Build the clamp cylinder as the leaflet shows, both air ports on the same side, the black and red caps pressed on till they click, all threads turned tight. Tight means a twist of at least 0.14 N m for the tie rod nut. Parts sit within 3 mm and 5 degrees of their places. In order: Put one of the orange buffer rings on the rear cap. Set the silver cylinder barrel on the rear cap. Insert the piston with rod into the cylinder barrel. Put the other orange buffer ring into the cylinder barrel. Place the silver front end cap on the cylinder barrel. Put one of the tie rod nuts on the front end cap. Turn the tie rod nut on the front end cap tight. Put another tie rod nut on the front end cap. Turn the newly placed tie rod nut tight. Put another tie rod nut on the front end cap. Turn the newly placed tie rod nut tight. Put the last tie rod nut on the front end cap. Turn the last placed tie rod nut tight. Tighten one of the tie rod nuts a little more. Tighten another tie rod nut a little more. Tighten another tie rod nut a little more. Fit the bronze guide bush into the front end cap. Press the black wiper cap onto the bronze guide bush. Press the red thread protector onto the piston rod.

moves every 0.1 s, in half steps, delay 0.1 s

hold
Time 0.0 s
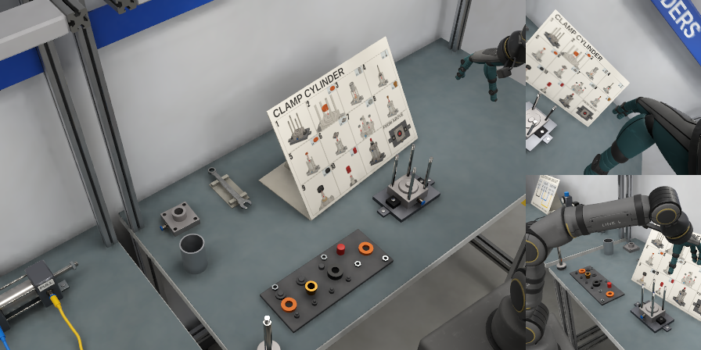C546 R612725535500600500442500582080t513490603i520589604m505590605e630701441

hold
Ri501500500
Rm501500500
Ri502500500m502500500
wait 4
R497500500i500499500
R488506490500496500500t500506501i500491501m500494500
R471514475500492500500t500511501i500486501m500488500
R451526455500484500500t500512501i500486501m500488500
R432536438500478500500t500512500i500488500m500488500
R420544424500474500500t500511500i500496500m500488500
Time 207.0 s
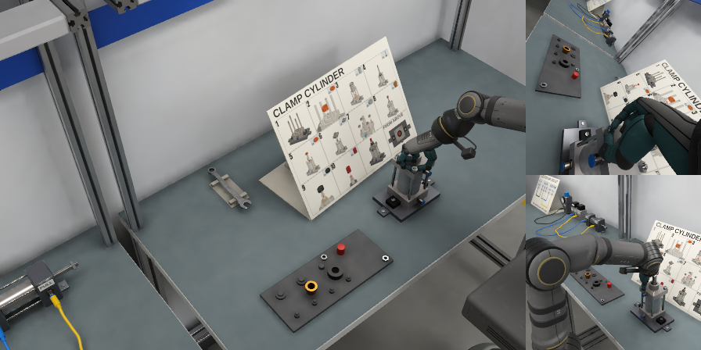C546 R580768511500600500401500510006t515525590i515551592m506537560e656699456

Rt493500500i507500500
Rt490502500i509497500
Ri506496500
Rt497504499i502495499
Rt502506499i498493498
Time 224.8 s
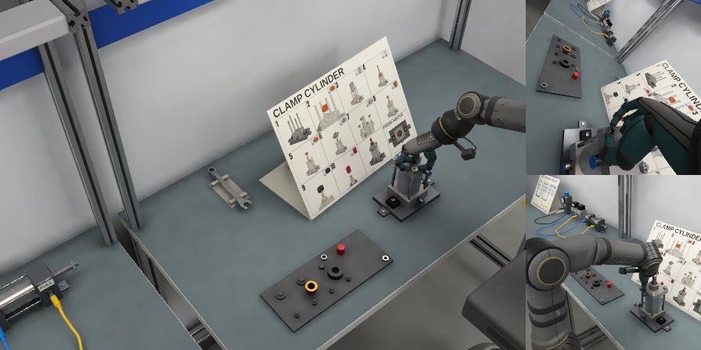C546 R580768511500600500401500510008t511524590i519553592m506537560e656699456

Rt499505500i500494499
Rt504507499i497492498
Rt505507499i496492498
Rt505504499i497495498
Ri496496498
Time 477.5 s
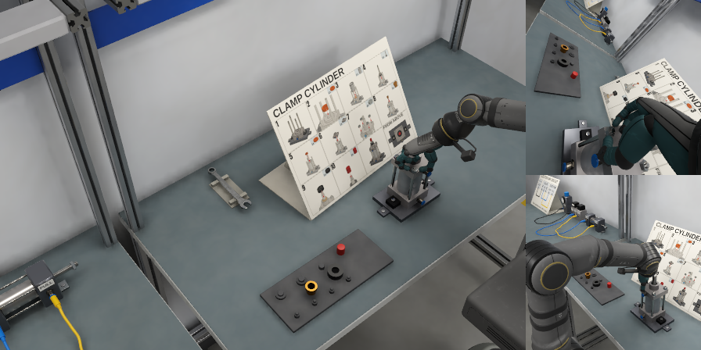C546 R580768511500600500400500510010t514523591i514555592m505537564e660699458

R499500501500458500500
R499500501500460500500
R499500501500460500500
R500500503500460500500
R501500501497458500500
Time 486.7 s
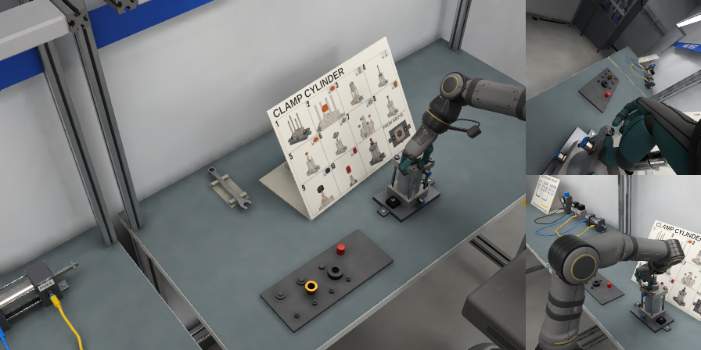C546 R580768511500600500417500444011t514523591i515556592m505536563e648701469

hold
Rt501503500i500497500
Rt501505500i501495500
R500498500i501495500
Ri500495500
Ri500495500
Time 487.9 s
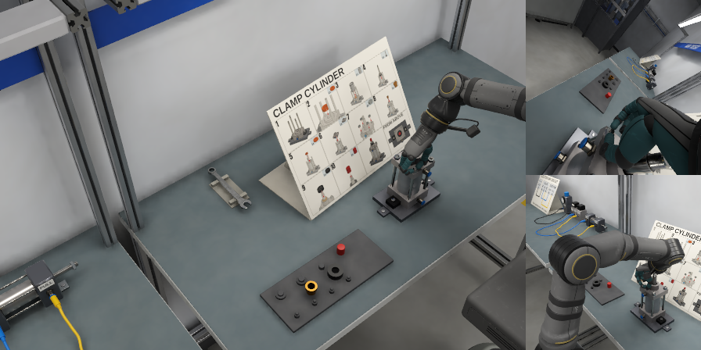C546 R579768510500600499417500444003t515527590i515548592m505536561e647701470

Rm500500497
hold
Rt504526481i506476479m500500497
hold
hold
Ri506476478m500500498
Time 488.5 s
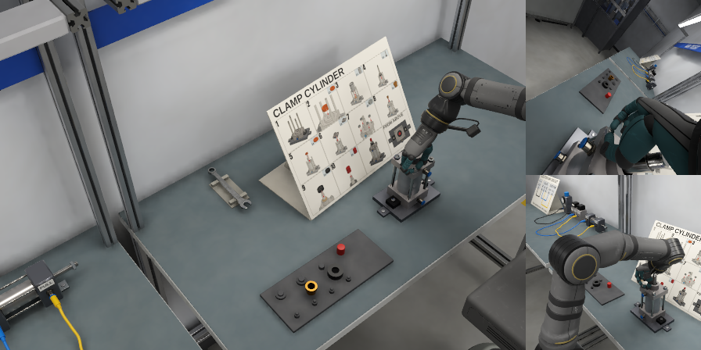C546 R579768510500600500417500444002t515528591i515549592m505537556e647701470

hold
hold
Rm500501498
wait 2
R501502501500508500500
R501502501500516500500
R501502501500524500500
R501502501499526501500
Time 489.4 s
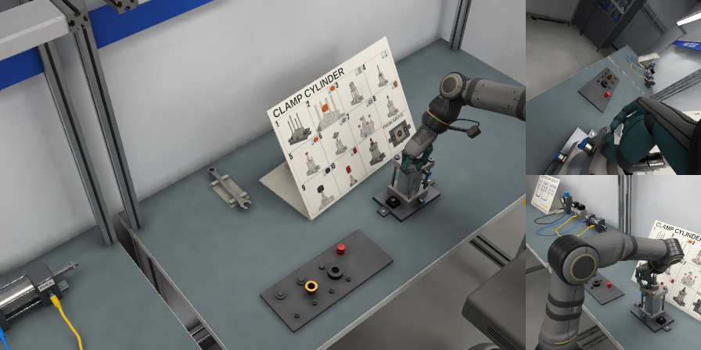C546 R579768510500600500415500447002t514528591i516549592m505538553e648701469

R501502501499526501500
R500502503500524500500
R500502503500516500500
hold
R500502503500504500500
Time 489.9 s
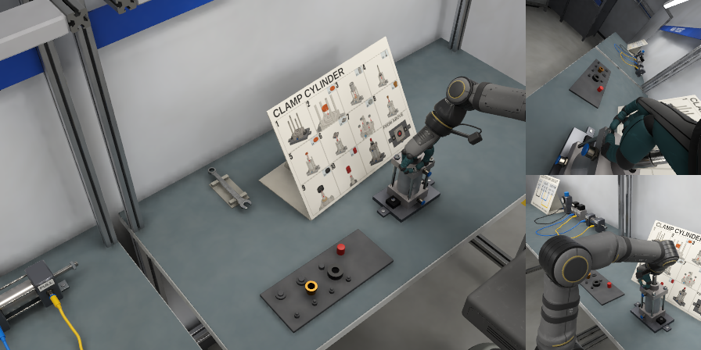C546 R580768510500600500407500463002t513528591i516549593m505538553e651700466

hold
hold
R500502503500512500500
R501502504500520500500
hold
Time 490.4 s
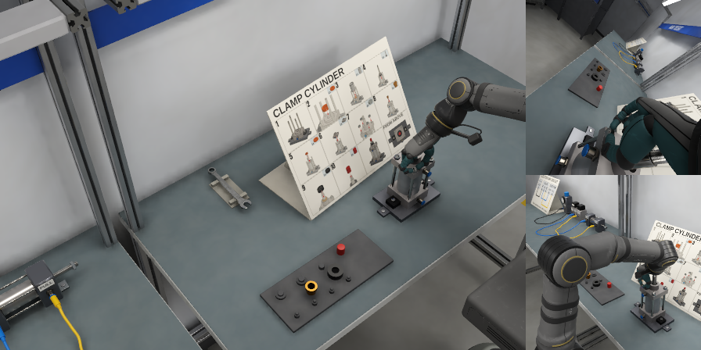C546 R580768510500600500406500465002t513528591i516549593m505538553e652700465

R500502503499510501500
hold
hold
hold
R501502504500512500500
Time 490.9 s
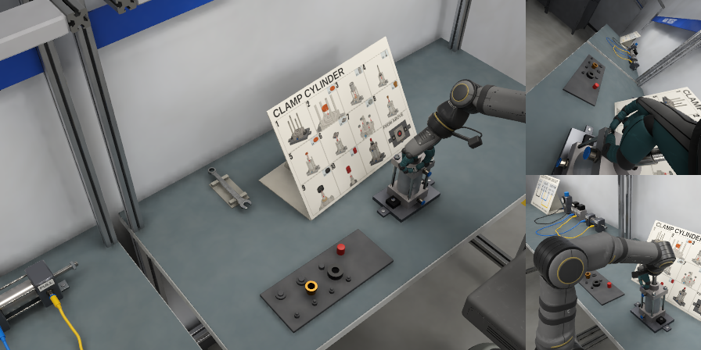C546 R580768510499600499404499472003t512528591i516549593m505538553e653700464

R501502504500520500500
R501502504500518500500t508526480
hold
hold
hold
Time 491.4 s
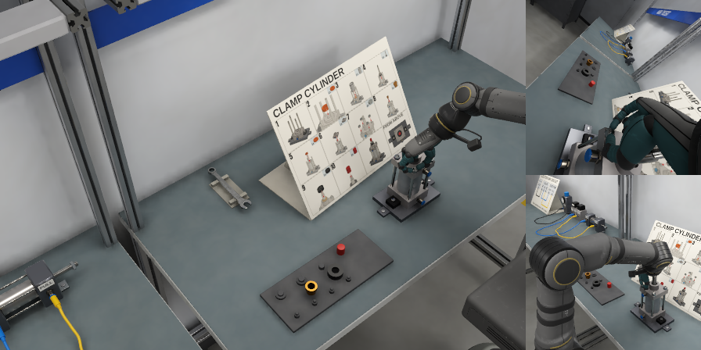C546 R580768510500600499402499480003t512528591i516549593m505538553e655699463

R500500503500500500500
hold
hold
hold
R500500503500500500500
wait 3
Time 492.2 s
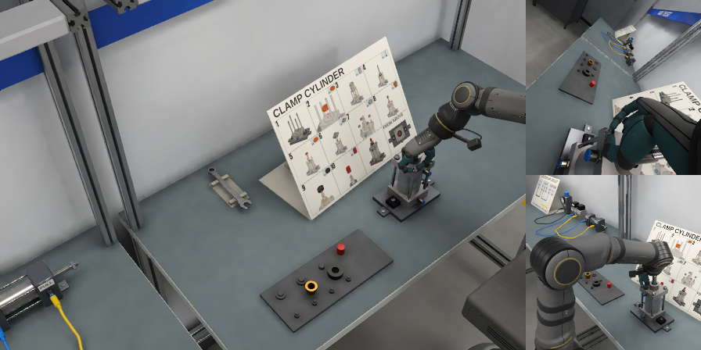C546 R580768510500600500402500479003t512528591i516549593m505538553e654699463

Rt507520487i504480485
Rt502506497i501493497
Rt500499500i500501500
Rt500498500i500502500
Rt500498500i499503500
Rt500497500i500503500
Rt500494500i499506500m500500502
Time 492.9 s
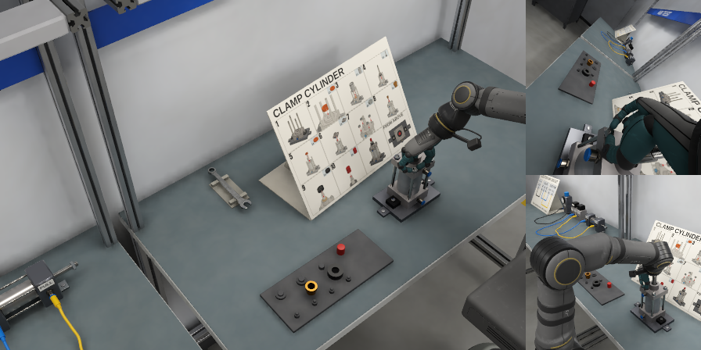C546 R580768510500600500402500479005t512526591i516550593m505538553e654699463

Rt501496500i499505499m500500505
Rt502498500m500500506
Rm500500505
Rt501501500m500500504
Rm500499504
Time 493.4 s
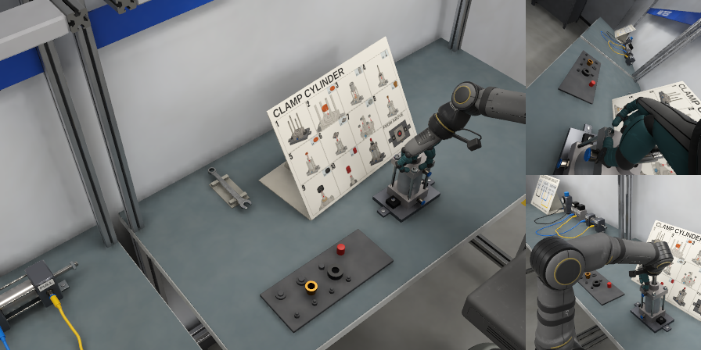C546 R580768510500600500402500479012t514522591i515556592m505537558e654699463

hold
hold
R501498504500514500500
R501496504500526500500
R501492504500534500500
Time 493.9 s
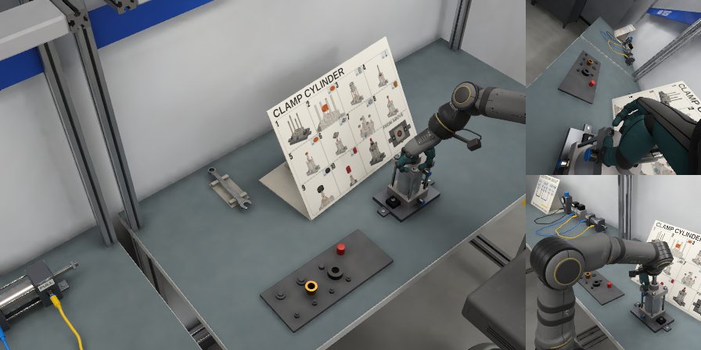C546 R580768510500600500402500481011t514523591i514556592m505536562e655699463

R501492501500534500500i500499500
R501492501501534499500
R501490501500532500500
R501474501500522500500
R501454501
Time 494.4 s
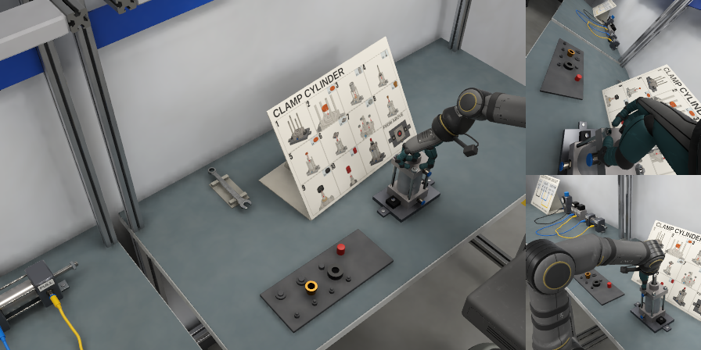C546 R580766511500600500400500507010t514523591i514556592m505536562e659699458

R500426503
R500408503500502500500
R498416504500510500500
R497438506500518500500
R495466507500524500500
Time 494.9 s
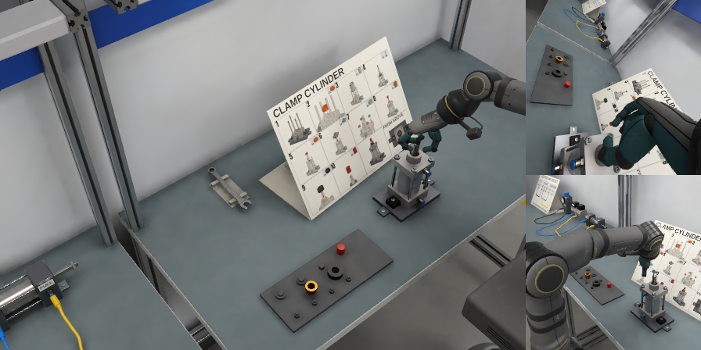C546 R580751511500600500401500514010t514523591i514555592m505536562e662699456

R495484507500526500500
R494496508500532500500
R494498511500540500500
R492498512500544500500
R492498512500546500500
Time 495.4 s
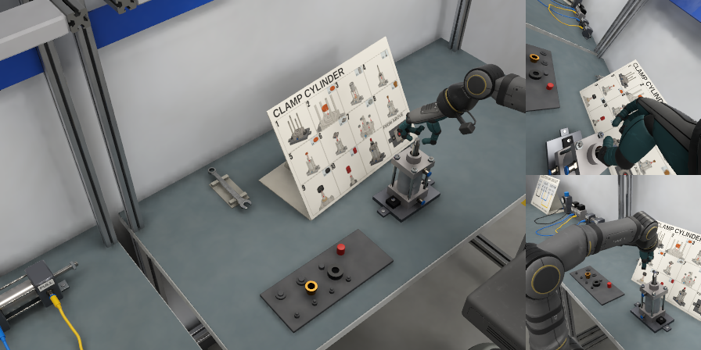C546 R579747512500600500407500536010t514523591i514555592m505536562e663699454

R492498512500546500500
R491498511500548500500
R492498512500548500500
R491498511500548500500
R492498512500546500500
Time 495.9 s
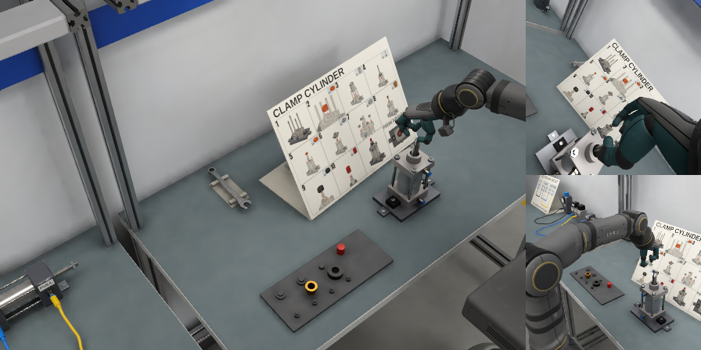C546 R577746515500600500426500567010t514523591i514555592m505536562e661699453

R490498512500546500500
R492498512500546500500
R492498512501548501500
R492496512501548501500
R492498512500548500500
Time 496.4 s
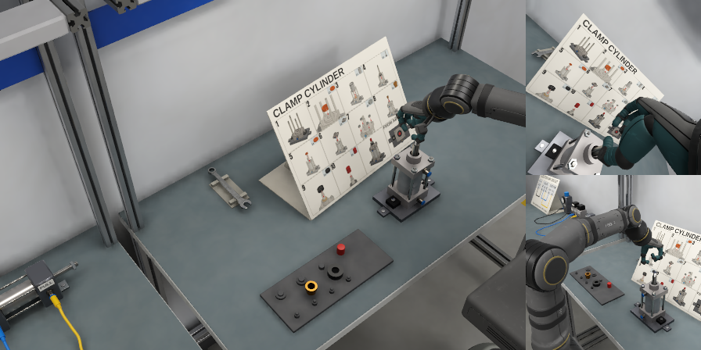C546 R575746517500600500454500589010t514523591i514555592m505536562e657699456

R492498512500546500500
R491498511500546500500
R491498511501544499500
R493498510500540500500
R495500510500532500500
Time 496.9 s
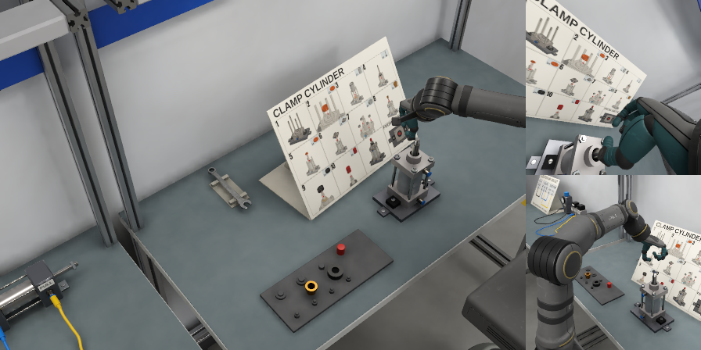C546 R573745519500600500489500599010t514523591i514555592m505536562e651700462

R495506507500526500500
R497530506500520500500
R497558506500518500500
R498582504
R500592503
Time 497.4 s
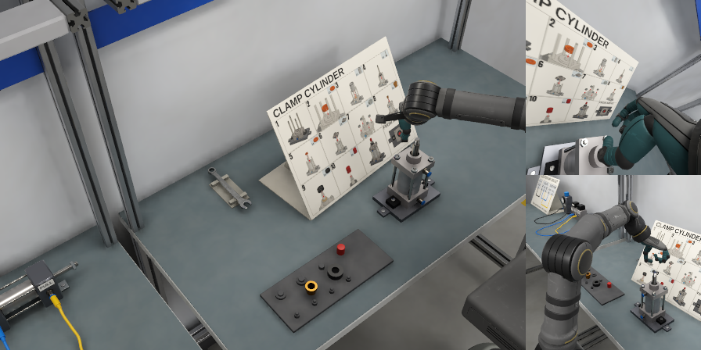C546 R572750521500600500510500600010t514523591i514555592m505536562e646701466

R501582501
R501562501500498500500
R501536501500484500500
R501518501500470500500
R503506503500460500500
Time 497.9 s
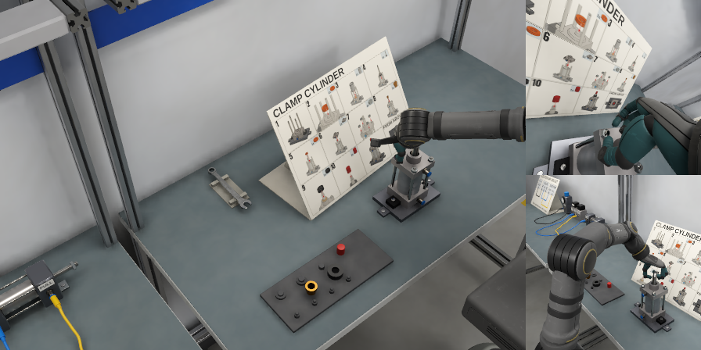C546 R572766521500600500509500600010t514523591i514555592m505536562e644702468

R501504504500456500500
R500504503500454500500
R500504503500454500500
R501504501499456501500
R500504503499456501500
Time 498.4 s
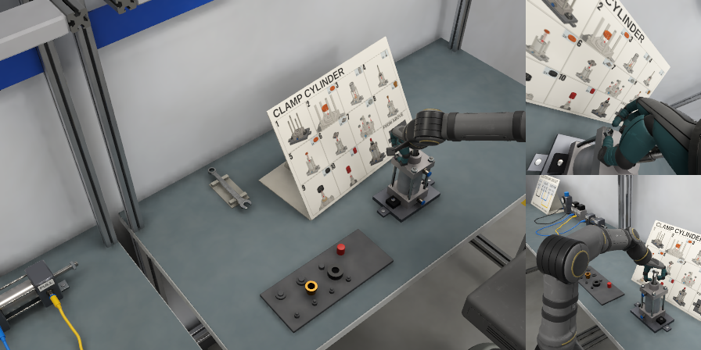C546 R572768521501600500476500597010t514523591i514555592m505536562e649700464

R500504503499456501500
R500504503500458500500
R500502503500472500500
R501500501500486500500
hold
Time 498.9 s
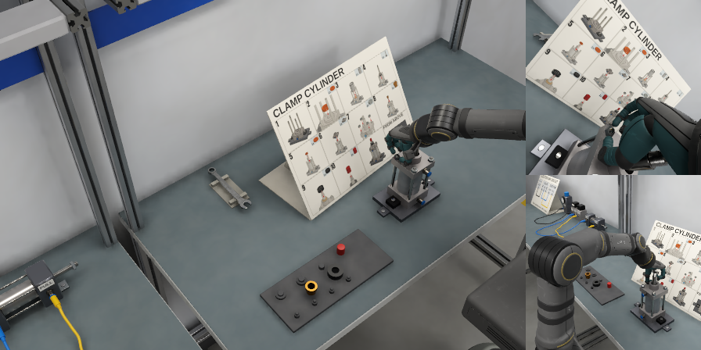C546 R572769521500600500447500585010t514523591i514555592m505536562e652699462

R501500501
hold
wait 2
R500500500500514500500
R500500500500526500500
R500498500501536501500
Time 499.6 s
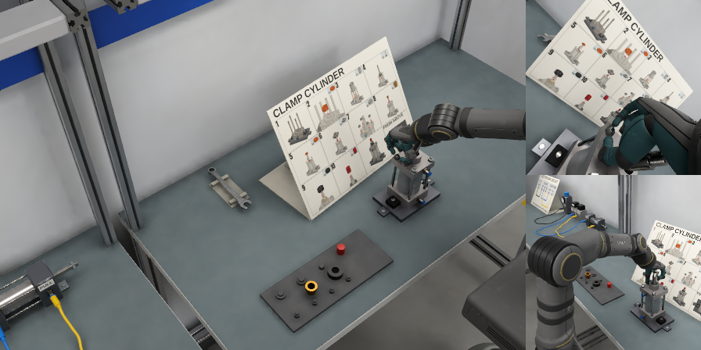C546 R572769521500600500447500585010t514523591i514555592m505536562e652699462

R500498500501538501500
R501498501500540500500
R499498501500540500500
R501500501500540500500
R500498500500538500500
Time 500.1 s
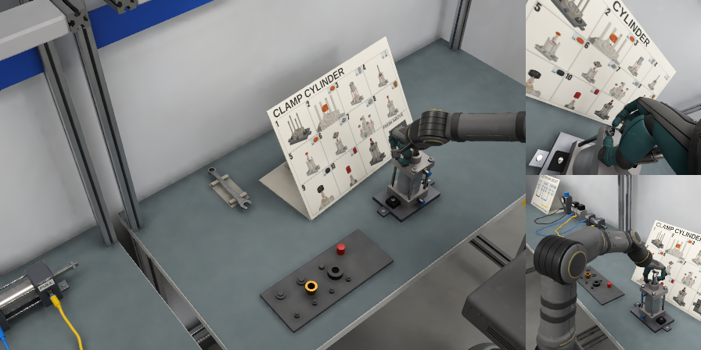C546 R572769521500600500474500597010t514523591i514555592m505536562e649700464

R501500501500538500500
R500500500500538500500
R500500500500538500500
R500498500500536500500
R501498501500526500500
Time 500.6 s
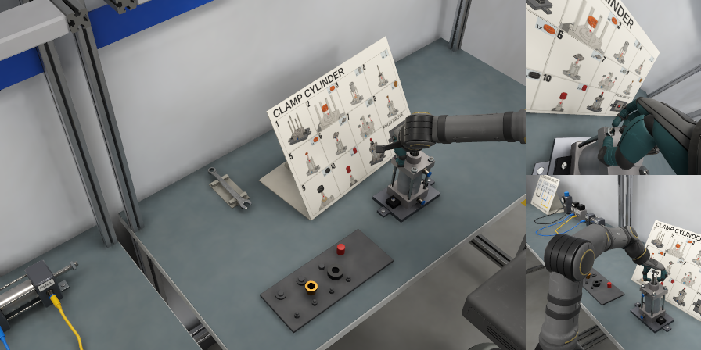C546 R572768521500600500504500600010t514523591i514555592m505536562e645702467

hold
hold
hold
Rt500502500i500497500
Rt501505500i501495500
Ri501495500
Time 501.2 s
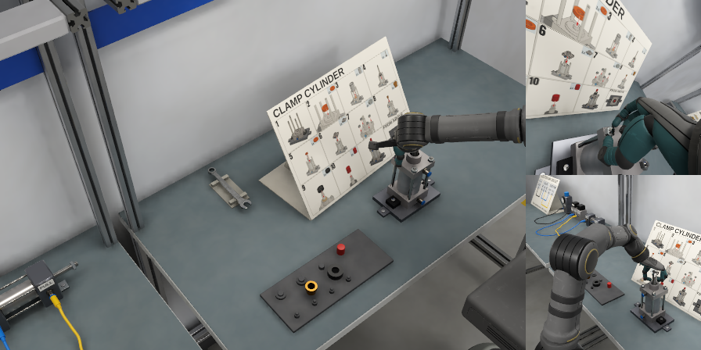C546 R572768521500600500515500599009t514524591i515554592m505536562e643702468

Ri501494500
Ri500495500
Rt500497499i500499499
Rt501508495i502490494m500500499
Rt502518488i504482486m500500497
Rt503524483i505477480
Rt503524484i505477480m500500497
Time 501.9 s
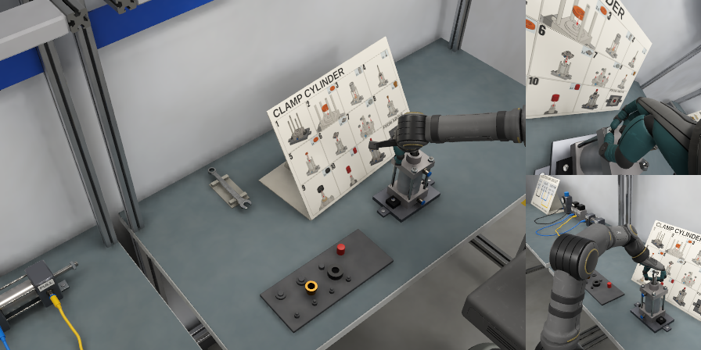C546 R572768521500600500515500599002t515527590i516549592m505536561e643702468

Rt503525482i505475479m500500497
hold
Ri506475478m500500497
hold
hold
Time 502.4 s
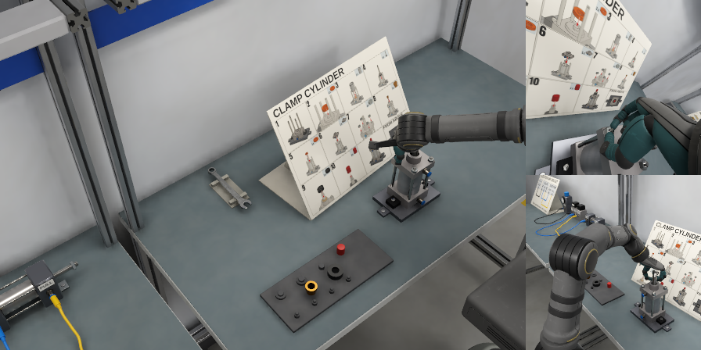C546 R572768521499600500515500599001t515528590i516549592m506536556e643702468

R501502501499510499500m500500498
R501502501499520499500
R501502501500528500500
R501502501500530500500m500501499
R501502501500532500500
